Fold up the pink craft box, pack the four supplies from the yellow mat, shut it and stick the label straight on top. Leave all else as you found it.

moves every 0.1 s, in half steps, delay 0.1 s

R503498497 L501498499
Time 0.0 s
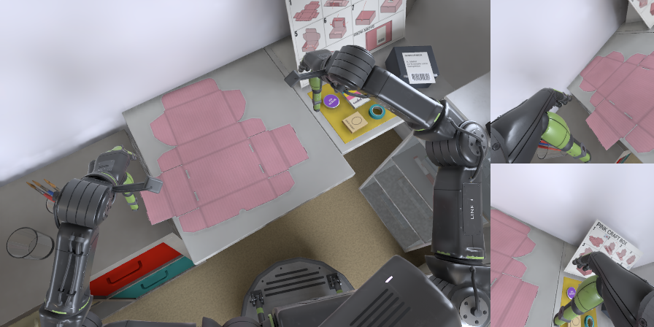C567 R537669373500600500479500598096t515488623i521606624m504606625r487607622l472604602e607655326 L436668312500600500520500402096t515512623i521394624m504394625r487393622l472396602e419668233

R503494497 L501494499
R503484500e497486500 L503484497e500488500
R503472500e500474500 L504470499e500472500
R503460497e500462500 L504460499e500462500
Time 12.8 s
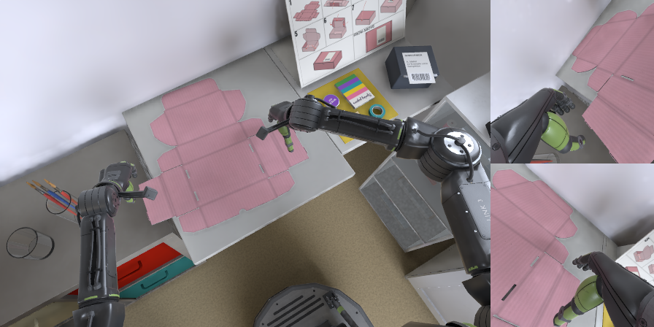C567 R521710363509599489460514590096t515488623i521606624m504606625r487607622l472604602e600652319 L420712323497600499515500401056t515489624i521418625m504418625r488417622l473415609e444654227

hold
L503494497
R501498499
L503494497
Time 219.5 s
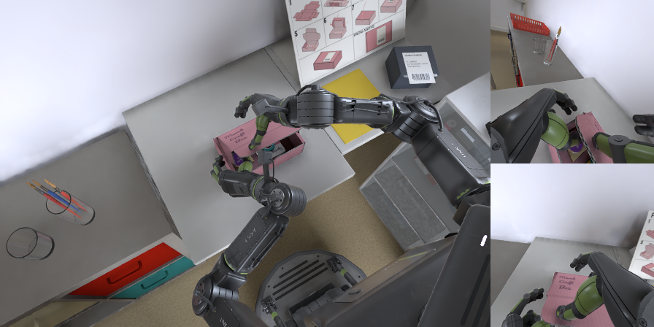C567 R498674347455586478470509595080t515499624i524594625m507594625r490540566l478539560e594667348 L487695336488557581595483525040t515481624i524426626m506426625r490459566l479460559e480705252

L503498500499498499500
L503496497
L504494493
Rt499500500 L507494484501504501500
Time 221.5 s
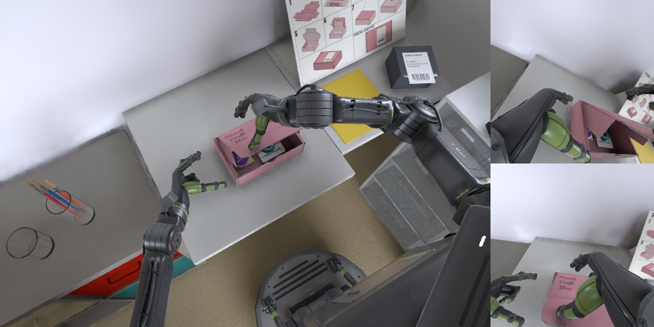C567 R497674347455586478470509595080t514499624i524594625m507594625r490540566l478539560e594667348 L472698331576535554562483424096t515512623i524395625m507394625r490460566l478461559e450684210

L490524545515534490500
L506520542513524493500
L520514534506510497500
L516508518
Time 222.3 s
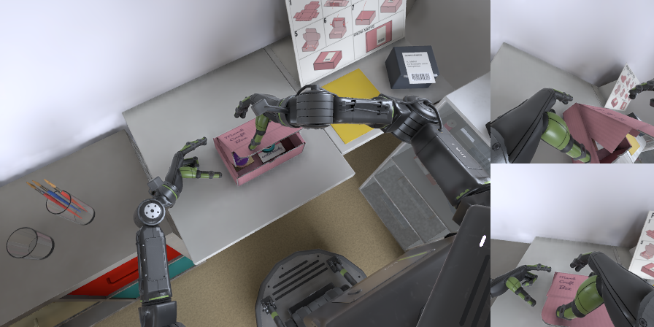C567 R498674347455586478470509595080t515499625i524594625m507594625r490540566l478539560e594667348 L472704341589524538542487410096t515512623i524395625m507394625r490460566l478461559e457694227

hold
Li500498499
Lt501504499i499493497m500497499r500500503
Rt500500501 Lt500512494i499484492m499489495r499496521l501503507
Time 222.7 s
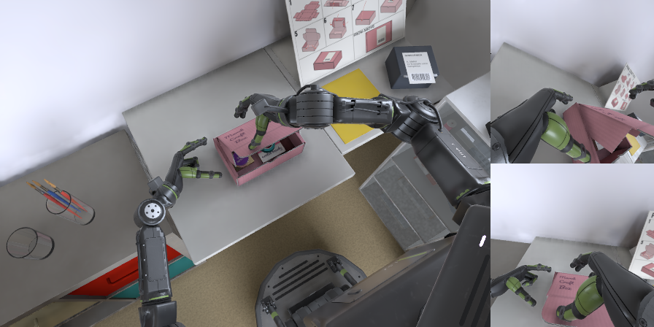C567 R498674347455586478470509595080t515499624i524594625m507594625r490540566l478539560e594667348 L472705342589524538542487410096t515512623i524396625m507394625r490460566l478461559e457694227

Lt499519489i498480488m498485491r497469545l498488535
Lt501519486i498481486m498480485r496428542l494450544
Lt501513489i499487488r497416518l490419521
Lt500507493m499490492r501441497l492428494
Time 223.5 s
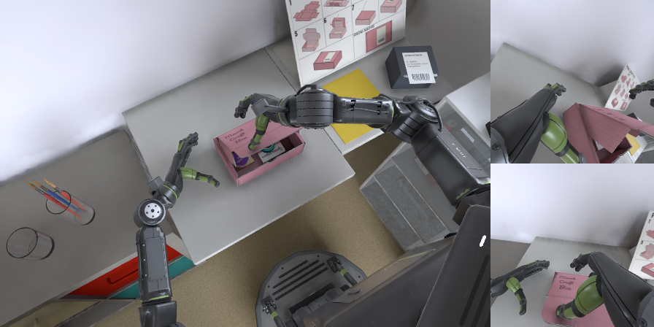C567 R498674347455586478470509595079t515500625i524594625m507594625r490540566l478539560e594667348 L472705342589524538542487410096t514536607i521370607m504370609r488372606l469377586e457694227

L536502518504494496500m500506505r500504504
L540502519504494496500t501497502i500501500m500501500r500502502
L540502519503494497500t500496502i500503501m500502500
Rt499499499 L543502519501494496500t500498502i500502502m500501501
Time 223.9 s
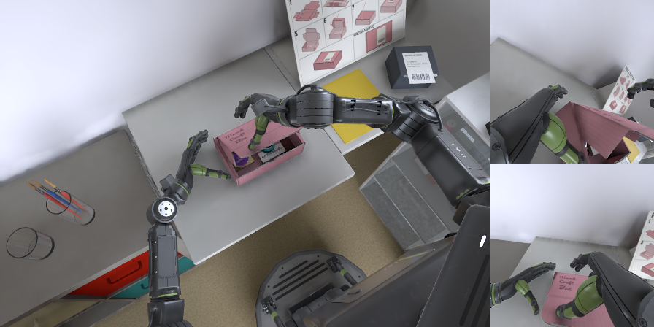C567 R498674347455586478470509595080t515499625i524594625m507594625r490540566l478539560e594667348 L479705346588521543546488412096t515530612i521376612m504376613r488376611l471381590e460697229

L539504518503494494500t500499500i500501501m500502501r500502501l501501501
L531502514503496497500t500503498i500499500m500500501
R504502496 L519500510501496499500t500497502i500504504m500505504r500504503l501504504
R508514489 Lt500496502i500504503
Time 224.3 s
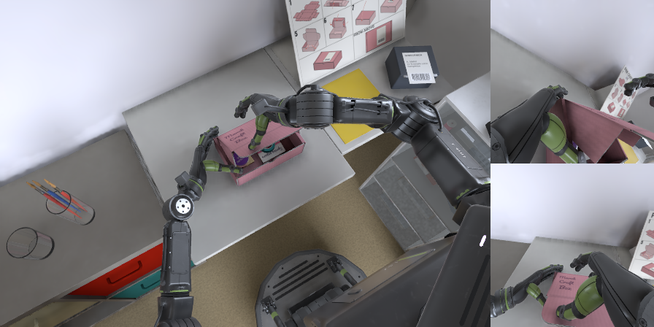C567 R498674347455586478470509595080t515499624i524594625m507594625r490540566l478539560e594667348 L485706350587517546549488413096t516531612i521377613m504378615r488379612l472382592e462699231

R512524484 L503500500t500492505i500506504m500505504r500504503l500505504
R511526483 Lt500498502r500506504l500505504e494496500
R510528487501498499500t499499500 L500500500500498500500t500497502i500503502m500501500r500504502l500502502
R507530490503498497500 Lt500490504i500507503m500503500
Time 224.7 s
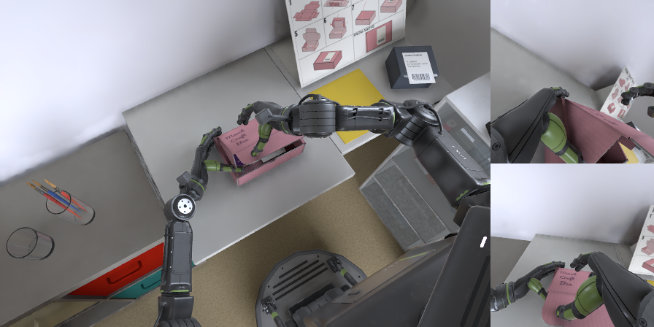C567 R499679344455586477470509595080t516499624i524594625m507594625r490540566l478539560e595670347 L485706350587517547549488414096t515527615i521383617m504382619r488384616l472388596e462699230

R504530493506500494500 Lt500481507i500512504m500506501
R501526496510500493500t497502501 Lt500480507i500512504m500507502
R499524499514500491500 Lt500483506i500508504m500506503
R497522500515500490500t496500500 Lt500487504i500505502m500504502r500506504l500506504
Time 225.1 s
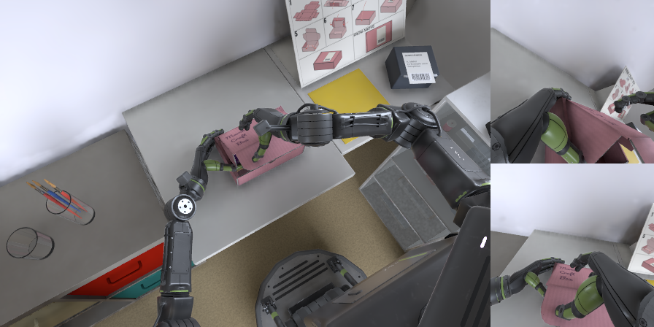C567 R500685343459590482470505595080t517499625i524594625m507594625r490540566l478539560e595672347 L485706350587517547549488414096t515514620i521395622m504389620r488385616l472387596e461699230

R496520504515500490500t496501500 Lt501488503i499506502m500503502r500507505l500507505
R496518507514500491500t496501500 Lt501492502i499505502r500507505l500507505
R496518510511500491500t496502500 Lt502496502m500503503r500506502l500501500
R495516511508500491500t496502500 Lt502496503i498505504m500505504r500503501l500502501
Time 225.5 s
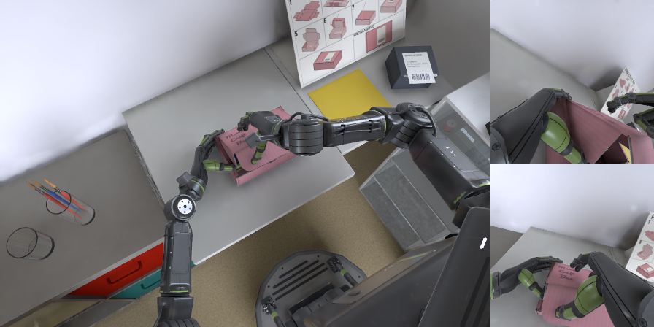C567 R499688344465593489470499595081t516498624i524594625m507594625r490540566l478539560e593671346 L485706350586517547549488414096t515511621i522395623m504392622r488390621l472392600e461699230

R496516513506500491500t496503500 Lt501498502i498504503m500503503l500503502
R496514513503500494500e496492501 Lt502498501i498504502r500498500
R497512511501500496500t496504500 Lt503497501i498504502m500499500r500498500
R499510513500500497500t496505500 Lr500499500
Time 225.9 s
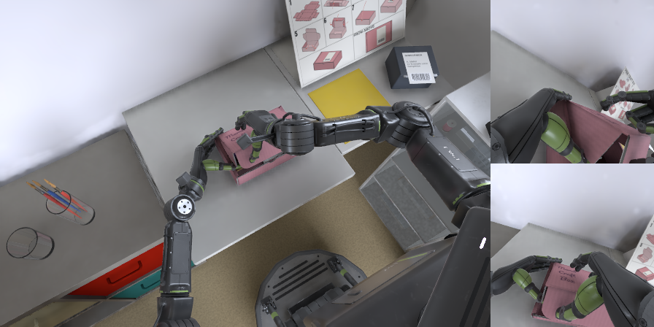C567 R497690347470595491469499595082t515497624i524594625m507594625r490540566l478539560e590669346 L485706350586518548550489414096t515515621i523392623m504395626r488390621l472394601e461699230

R497510511499500499500 Lt502499501m500501500r500503501
R500508508t497506501 Lm500501500
Rt498507501 Lt501499500
Li498503501
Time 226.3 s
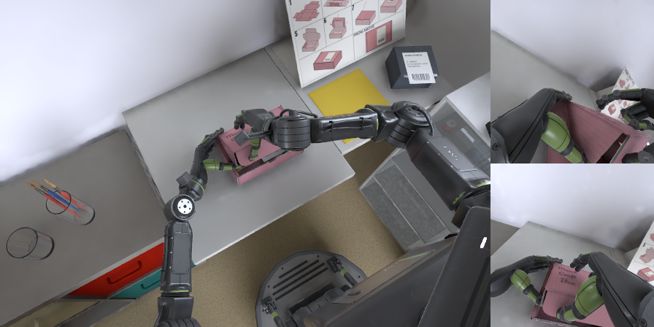C567 R496691348471595489469501595082t514497624i524594625m507594625r490540566l478539560e590669346 L485706350586517547550489414096t515518621i523393624m504394625r488392621l472393601e462699230

Rt498507501
Rt498508501 Lt501499500
hold
Rt499508501
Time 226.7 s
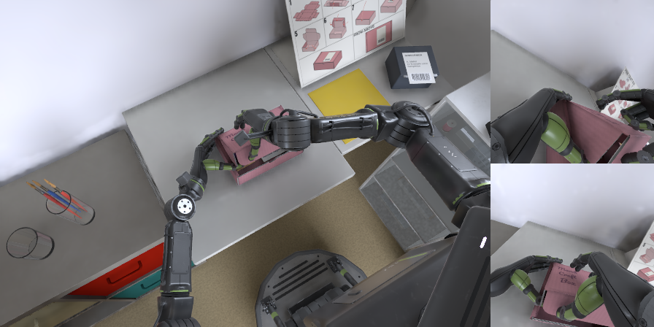C567 R496691348471595489469501595081t514498624i524594625m507594625r490540566l478539560e590669346 L485706350586517548550489414096t515516620i523393624m504395625r488392621l472393601e462699230

hold
hold
hold
L499500499492516503500
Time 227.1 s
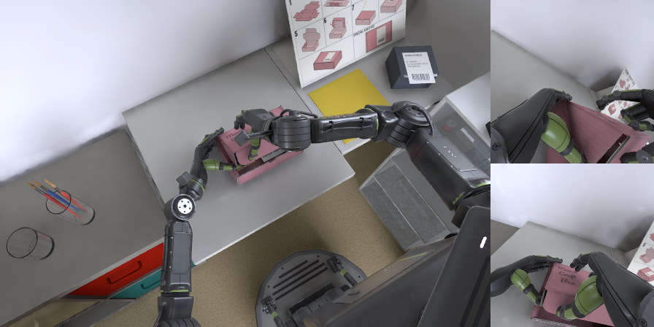C567 R497692348471595490469501595080t514499624i524594625m507594625r490540566l478539560e590669346 L485706350586517548550489414096t515516620i523393624m504395625r488392621l472393601e461699230

Rt499507501 L491498497487530507500t501500501i499502501r500501500
L489496497487536507500t501500500i499501500l500501500
L489494497487538507500t500501499i500499499m500499500r500498499l500498499
R501508504503502500500 L489494497486538509500t499503498i500497498m500497499r500496498l500496497
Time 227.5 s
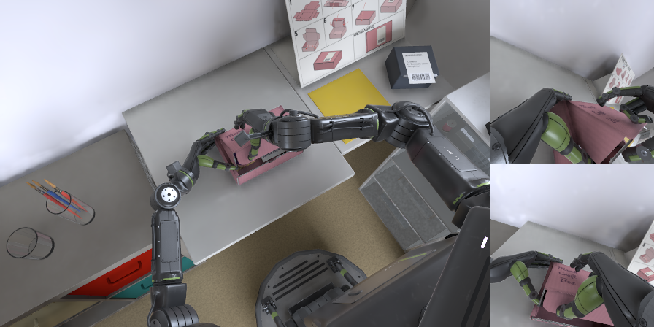C567 R497692348471595490469501595079t515500625i524594625m507594625r490540566l478539560e590669346 L483706349593525527531485406096t516516621i523393624m504394625r488393621l472396602e460695237

R503514503504502501500 L491494497487534507500t497505497i500492496m500495498r500494497l500493495
R503518500506502503500 L496496496492522506500t500502499i500492496l499494495
R503518500509504503500t500504500i500499500m500499500 L500496497i500492496l499494496
R504518499513504504500t501507501i500496501m499496500r500500499l500500499 Li500494496m499500499l499496497
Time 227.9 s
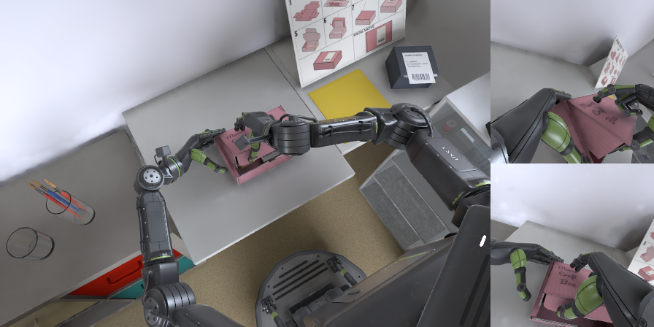C567 R497695348470595492470498595079t514499625i524594625m507594625r490540566l478539560e591671346 L481705348595530506513480403096t514520618i523389622m505388623r488387618l472392599e458689248

R506516494517502505500t502514501i500492501m499493500r500500497l501500497 Li500494495
R507514490520500505500t502522501i499490501m500490500
R507512490520500505500t501519500m500493499r500500497l501501497 Li500500498
R508512489520500505500t501520499i499494500m500491499r500500497l501501497 Li500503501m499503501
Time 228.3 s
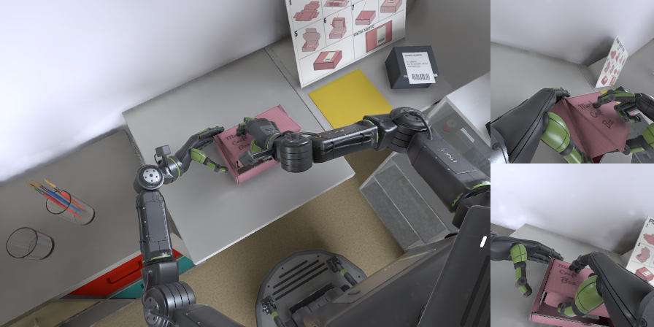C567 R497697346467594504471486595065t515507625i523585626m506589625r490540563l479539557e592673345 L481705348595530506513480403096t515519619i523383618m504386622r488386618l472388597e458688248

R508512489520502505500t500510500i500498500m499493500r500500498l501500498 Lm499504501
R508510489516502504500t499500500i500501500m500498500r500500501l500499501 Li500503502
R508508489510500501500t499498500i500499500m500497500 Li500501501m499504501
R507506490500500497500t499496500i500501500m500499500 Lm499504501
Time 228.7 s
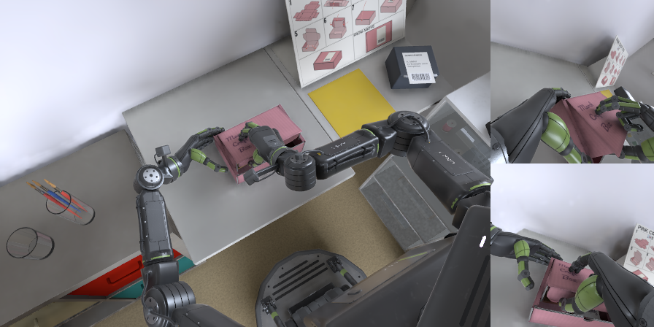C567 R498699344464592516471472592061t516510625i523583626m507589625r490540562l479539556e593676344 L481705348595530506513480403096t515519619i523387620m504387622r488386618l472388597e458688248

R504504493496502493500m500498500 Lm500505501
R503504494494502492500t500498500i500503500m499499500
R504504493491502492500t500495500i500507500m499503500e489492500
R504504493487502493500t500491500i501513499m499506500r500500502l500500501e493492502
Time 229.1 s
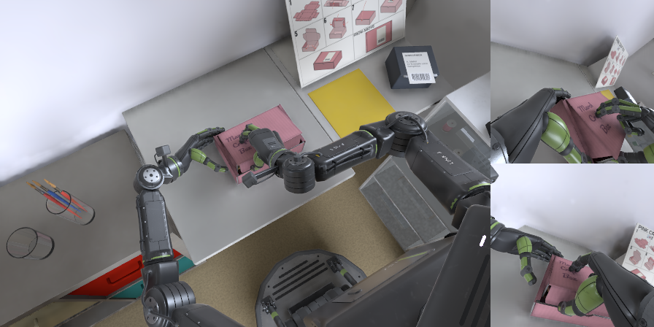C567 R499700342468594514471476593067t515506625i523585626m507593625r490540563l479539557e591676344 L481705348595530506513480403096t515519619i523387620m504388622r488386618l472388597e458688248

R504506496484502493500i501514499l500500502
R504508499481502493500t500495499i501509499m498503501r500500502 Lm499505501
R504510499479500493500i500502499m497499501r500500502
R504512501479500493500i500498500l500500501
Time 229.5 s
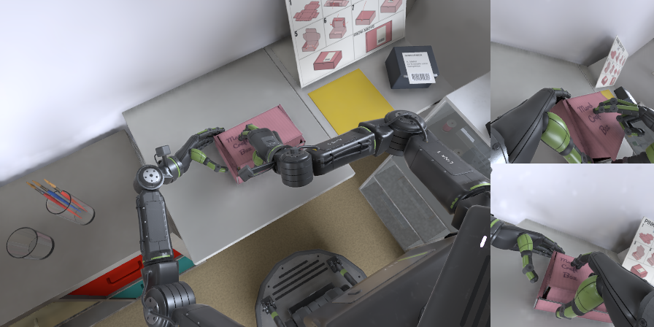C567 R499700341472596504471487595087t515498625i524599625m508601624r490540565l479539559e590675344 L481705348595530506513480403096t515519619i523387620m504388622r488386618l472388597e458688248

R504512501480502495500m498497501
R504512501483502495500m498496501
R504512499486500495500
R504514499m498495501 Lm500504501
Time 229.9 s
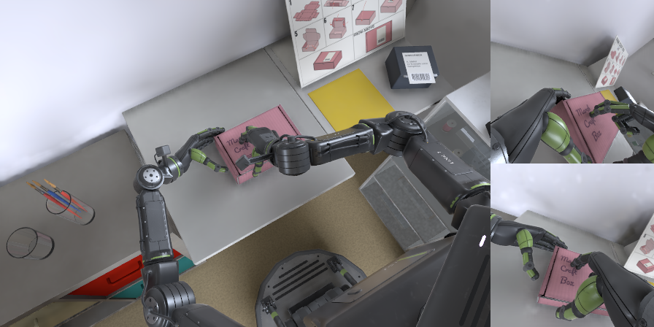C567 R499702341476597493471500596086t515497624i524597625m507600625r490540566l478539559e590675343 L481705348595530506513480403096t515519619i523387620m504389622r488386618l472388597e458688248

R504514499
R504514499496500499500m498495502
Lm500502501
Rm498495502
hold
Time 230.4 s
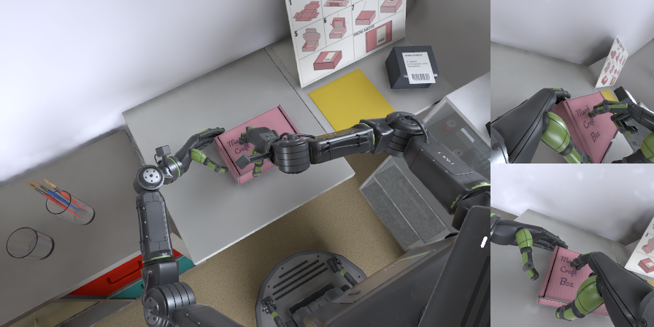C567 R499702341475597492471500596085t515497624i524597625m507598625r490540566l478539559e590676343 L481705348595530506513479403096t515519619i523387620m504390623r488386618l472388597e458688248

Rm498495502 Lm500502501
hold
Rm498494502 L504498499
Lm500501500
L504498499
hold
Rm497494501
hold
R510502498 L500490503t500506497i499488491m500487490r500490492l499490490
R520480505 L494474509t502515490i499485488m500481484r500486489l499489490
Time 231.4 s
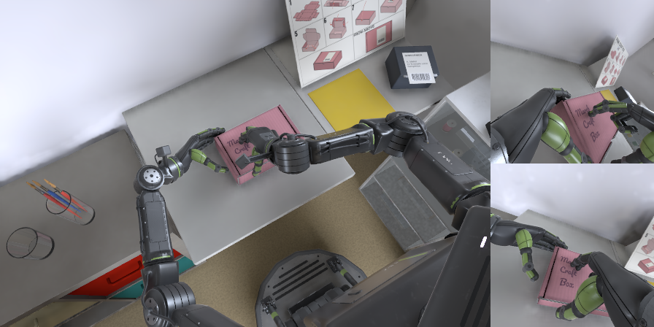C567 R499702341475597492470500596085t515497624i524597625m506598625r490540566l478539559e590676343 L481705348595530506513479403096t515519619i523387620m504389623r488386618l472388597e458688248

R541464520501504499500t500512500i500488500m500487500 L489456509t500515489i499485488m500483486
R567464540514506500500m502489499e554478522 L489444503t499510490m500490492r500491493l498494493
R587476554523508500500t500512500i500489500m502489499e578480523 L493442499500500503500t499504495m500497498r500495496
R600486560527508498500t500511500i500489500m501488500e592486517 L497444497501502504500m500499500
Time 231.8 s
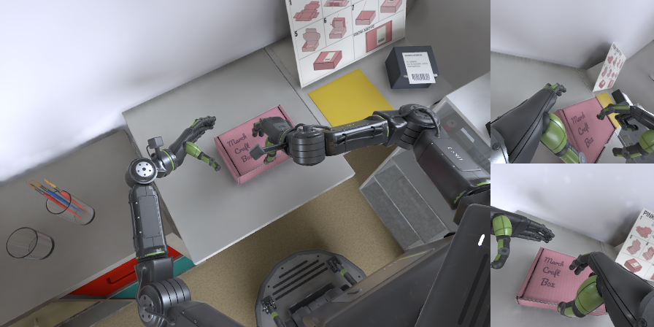C567 R510697348476597499473495596063t515507624i524586626m506584625r490540566l478539559e597673346 L479696349595530506513479403096t515535607i522371607m504370608r488371606l470376585e456685249

R603492563530508498500t500511500i500488500m500488500e601490508 L500456500502504510500
R604492565530510498500t500510500i500488500m500489500e605488501 L504472507502508521500
R604492565531510499500t500509500i500494500m500494500e606486494 L510486510502510530500
R604494565531510499500t500504500i500494500m500497500e606484485 L514496511502510532500
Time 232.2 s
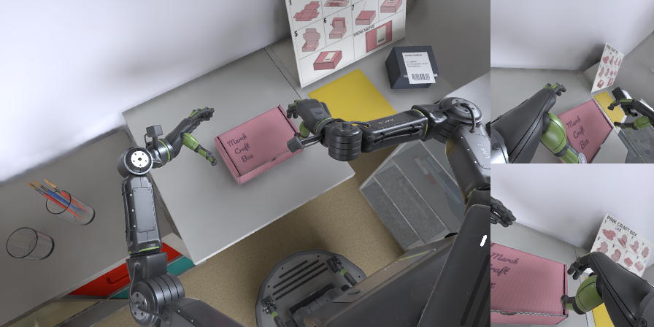C567 R533694363478595522480473594037t515519624i524573626m506570625r490540566l478539559e619670349 L479689350591542502511482402096t516536606i522370607m504370608r488369605l469375583e453679251

R606494560530510498500t500503500e606482477 L516500512503512534500
R606496555530510498500t500499500i500499500m500499500e606482468 L516498512503512534500
R608502546532510498500t500505499i500497499m500497499r500500499e600482460 L514500514503512534500
R611506538534510499500t500503500i500499500m501500500r500501500 L516500512502512535500
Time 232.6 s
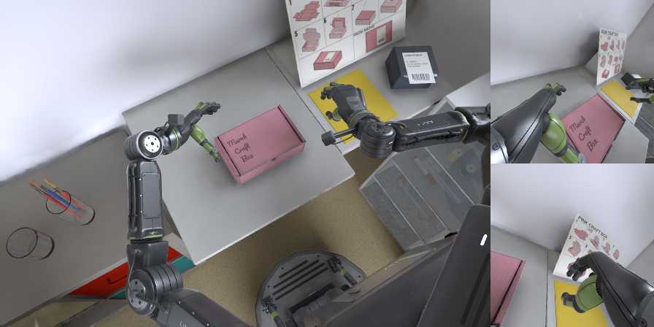C567 R556694378481587545487452587031t515522624i524569626m506568625r490540566l478539559e643666344 L481690353577563496506486401096t516536606i522370607m504370608r488369605l469375583e453674256

R614510526534510499500t500504499i500497499m500498499 L516500512502512535500
R615514516532510498500t501507499i499496499m500497499r500501498l501501498 L516500512503512534500
R619516509532510498500t500499500i500501500m500501500r500500501l501500500 L516500512503512534500
R622518503534510499500t500498501i500502501 L514502511503512534500
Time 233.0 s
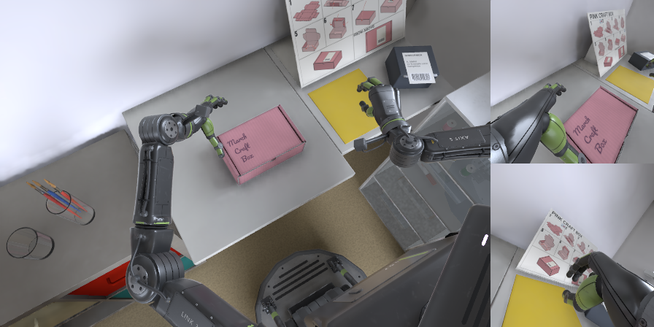C567 R582696384486573567492432573022t515529623i523566624m506566624r490541565l479539558e663661332 L484691356558581491501488401096t516536606i522370607m504370608r488369605l469375583e454669262

R622522501534510499500r500499501 L514502511503512534500
R620522502535510498500 L517502511502512535500
R619520504535510498500 L517502511502512535500e510474524
R617520502534510499500 L516502512503512534500e510474524
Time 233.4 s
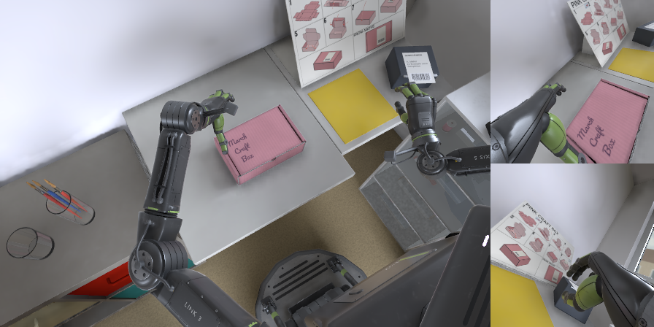C567 R613701386493551586497414551028t515525625i524568626m506568625r490540566l479539559e676652320 L488693359530595488494489401096t516536606i522370607m504370608r488369605l469375583e456662269

R595516508528508499500 L511500508503508528500
R556510520517506500500 L506500503502504516500
R524502521508504500500 L500500500501502504500
R506498511
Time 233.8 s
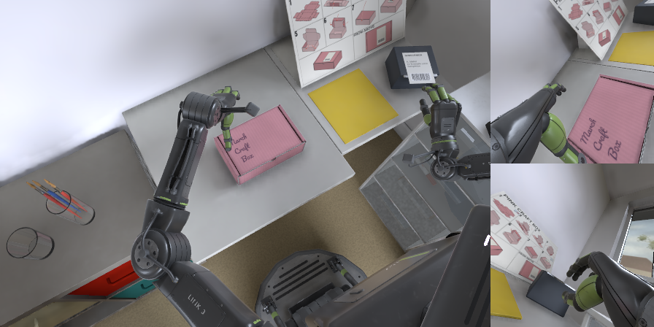C567 R627704391497538593499407538028t515525625i524568626m506568625r490540566l479539559e677653319 L489693361516598488491489401096t516536606i522370607m504370608r488369605l469375583e458660271

hold
hold
hold
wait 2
R497496497 L496498496
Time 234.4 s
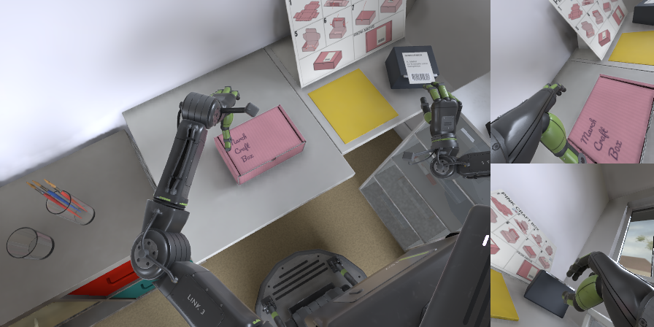C567 R627704391497538593499407538028t515525625i524568626m506568625r490540566l479539559e677653319 L489693361516598488491490401096t516536606i522370607m504370608r488369605l469375583e458660271

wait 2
R500496497
hold
R500496500 Lt500496504i499506505m500506505r500507506l502505506
R497498514 Lt500488510i499512510m500512510r500513510l503510511
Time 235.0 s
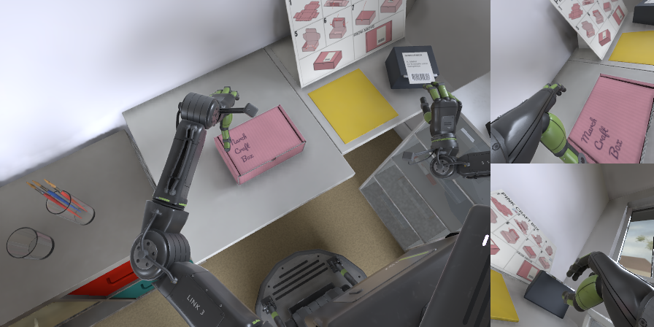C567 R627704391497538593499407538028t515525625i524568626m506568625r490540566l479539559e677653319 L488693361516598488491490401096t516536606i522370607m504370608r488369605l469375583e457660271

R499498530 Li500512510r500513510
R499498533 Lt500490507i500512509m500511509r500513509l501509509
R499498530 Lt500494503i500513508m500512508r500512508l500510508
R499496527 Lt500496502i500513507m500512507r500512506l500511508
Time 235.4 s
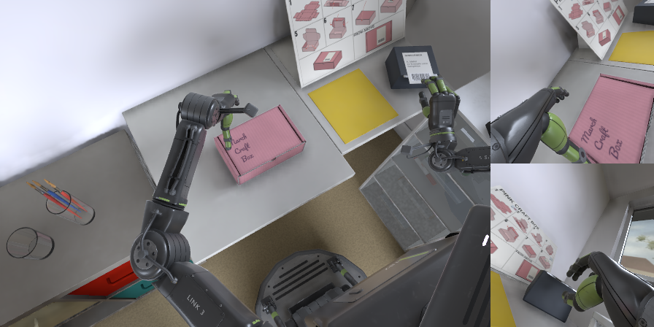C567 R627704397497538593499407538028t515525625i524568626m506568625r490540566l479539559e676654320 L488693361516598488491489401096t515525616i521383618m504382618r488383616l472385594e457660271

R499496524t500507500i500494500m500495500 Lt500496502i500507504m500506503r500506503l500509506
R499498516 Lt500495503i500505502m500505502r500504501
R497498506i500494500 Lt500493504m500504501
Rt500505500i500494500m500495500 Lt500492504
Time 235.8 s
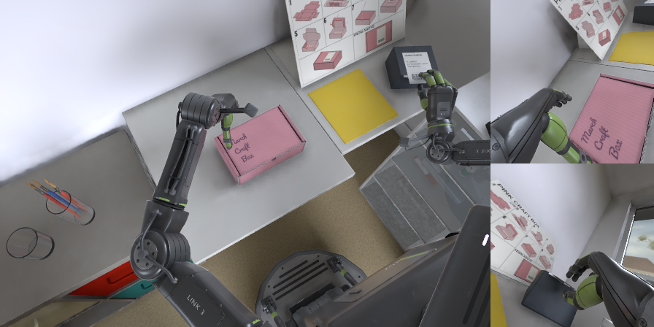C567 R627704402497538593499407538018t515531625i524563626m506564625r490540566l479539559e675656321 L488693361516598488491490401096t515518620i521395624m504393625r488394621l472396602e457660271

R500496497t500505500i500494500 Lt500495502
Rt500505499i500494499m500495500 Lt500497501
Rt500505499i500493499m500495500 Lt500497501i500503501m500501500
Rt500505500i500494500m500495500 Lt500499501i500500501m500499500
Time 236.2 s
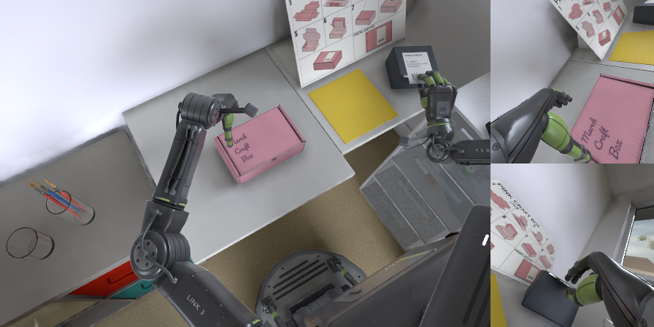C567 R627704402497538593499407538008t515535625i524557626m506560625r490540566l479539559e675656321 L488693361516598488491490401096t515511623i521396625m504396625r488395622l472397602e457660271

Rt500503500m500495500 Lm500499500
Rt500503500i499500500m500495500
Rt500501500i500499499m500497500
Rt500505498i499496498m500499499 L500498497
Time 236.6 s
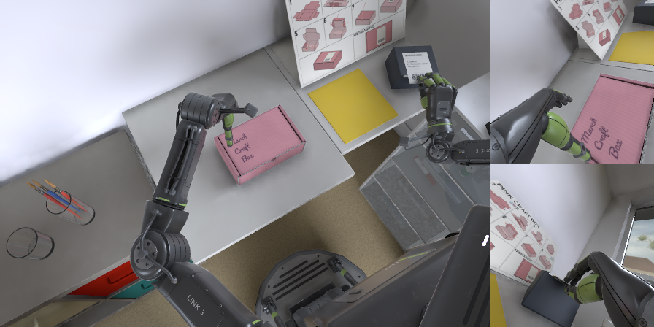C567 R627704402497538593499407537000t515538625i524553626m506554625r490540566l479539559e675655321 L488693361516598488491490401096t515511624i521397625m504395625r488395622l472397602e457660271

Rt501509497i499493498m499498498r500500498l500501498
Rt501512496i498492498m499497498r500500497l501500497
Rm499496498
R499494499r500500497l501500497 Lt499493501i500503500m500505500r500505500
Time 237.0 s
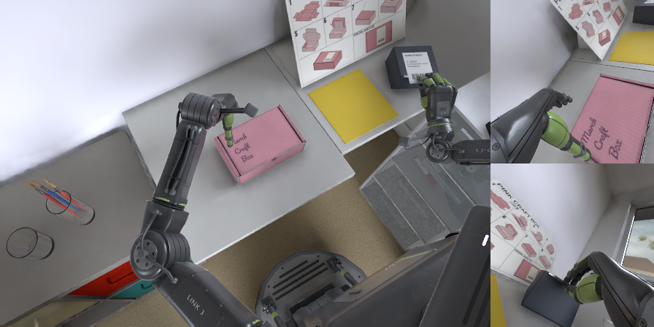C567 R627704402497537593499407537000t515540624i524553626m506553625r490540564l479539557e675655321 L488693361516598488491490401096t516510624i521397625m504395625r488395622l472397602e457660271

R500482500r500500497 Li500503500
R499464501m500497498l500500498 Li500502500m500505500r500505500
R500450503r500500497l500500498 Lt500497500m500505500r500505500
R499440501l500500498 Lt500497500m500505500r500505500
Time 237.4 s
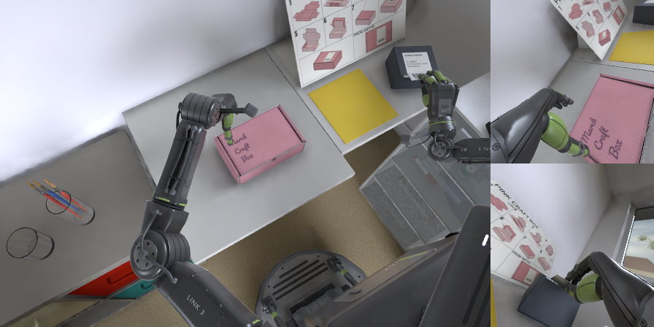C567 R627699403497538593499407538000t515541624i523552626m506553624r490540561l479539555e677652320 L488693361516598488491489401086t515503625i521405627m504400625r488400622l472397603e457660271

R499434501 Lt500497500m500505500r500505500
R494430503t501509497m500496498r500501498l500501498 Lt500497500i500491498m500505500r500505500l500497498
R483438497500498500500 Lt500497500m500505500r500505500
R464452488503494500500 Lt500497500m500505500r499505500l500497498
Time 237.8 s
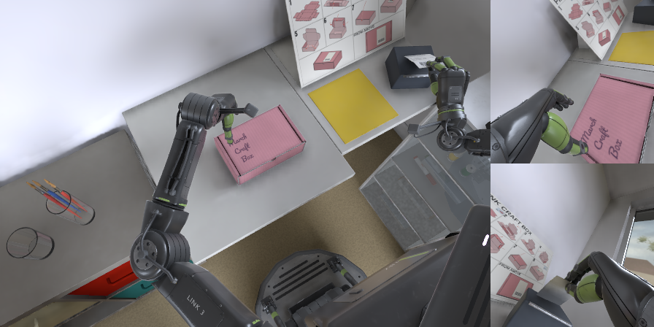C567 R626687404497538593499407538000t515541624i523551626m506553624r491540559l479539553e679646317 L488693361516598488491490401080t515500625i521404627m504406625r488406621l472396602e457660271

R437470476504490501500r499501499l500501499 Lt500497500m500505500r499505500
R414488462504488501500 Lt500497500m500505500r500505500
R403496456504486501500 Lt500497500m500505500r500505500
R400498457504484501500r500501499l500501500e475538532 Lt500497500m500505500r500505500
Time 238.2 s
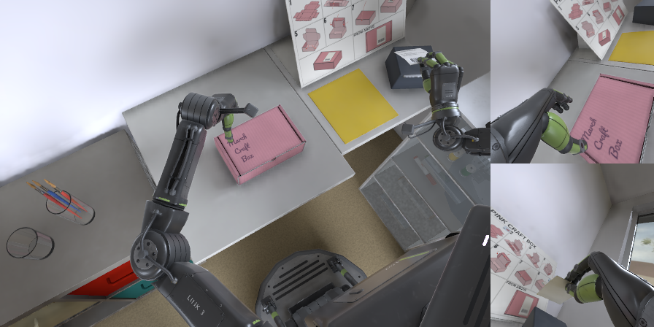C567 R611680398490535593496407535000t515541624i523551626m506553624r490541557l479541551e677649319 L488693361516598488491489401076t515496625i521398625m504413625r487413621l472393600e457660271

R400498454504484501500 Lt500497500m500505500r500505500
R400496451504486501500 Lt500497500m500505500r500505500
R403502451504486501500r500502499 Lt500497500m500505500r500505500
R404500449506486500500 Lm500505500r500505500
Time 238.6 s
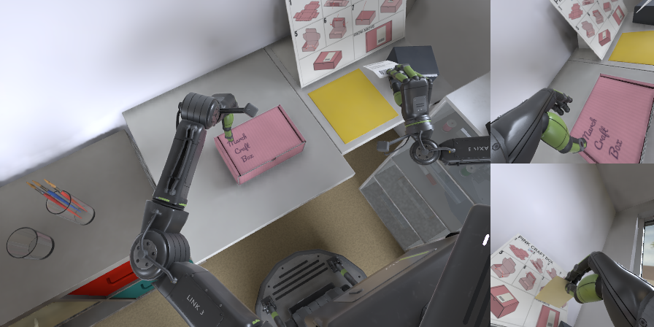C567 R591680389480533592494406533000t515541624i523551626m506553624r490542556l478542551e671656325 L488693361516598488491490401070t515493625i521398625m504418625r487418621l472393600e457660271

R404500447504486501500e447550535 Lt500498500m500505500r500505500
R403500445504486501500 Lt500497500m500505500r500505500
R404498447504486501500 Lm500505500r500505500
R407500447503486500500 Lm500505500r500505500
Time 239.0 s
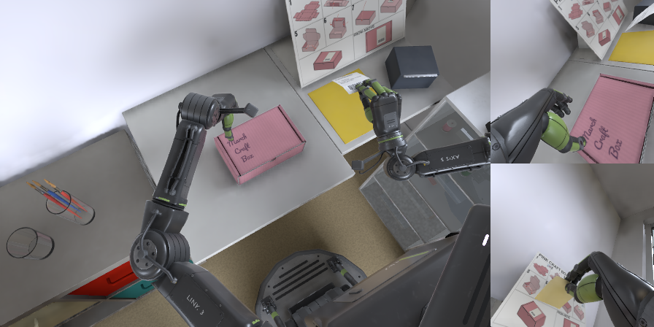C567 R570680378471530591492404528000t515541624i523551626m506553624r490543556l478542551e660668332 L488693361516598488491489401065t515491625i521398625m504424625r487424622l472393600e457660271

R410500449503486500500 Lt500497500m500505500r500505500
R413502452503488500500e428542520 Lm500505500r500505500
R416502455504490501500e425538517 Lt500497500m500505500r500505500
R421500460503490503500e428536511 Lt500497500m500505500r500505500
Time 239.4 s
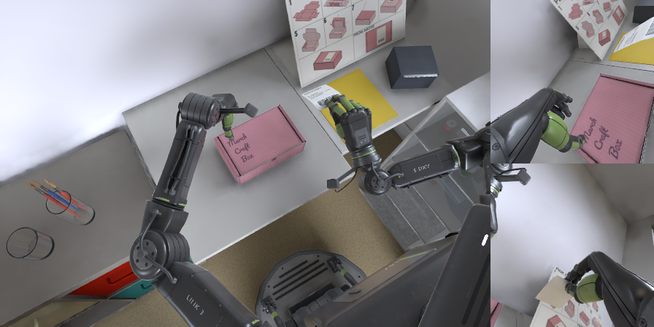C567 R547681366461527588489404525000t515541624i523551626m506553624r490543556l478542551e640682337 L488693361516598488491490401058t515487625i521398625m504431625r487431622l472393600e457660271

R424502463501492501500e431534505 Lm500505500r500505500
R427502466501492499500e431528503 Lt500497500m500505500r500505500
R427500466503492500500e432524501 Lt500497500m500505500r500505500
R429502467501492501500e431522497 Lt500497500m500505500r500505500
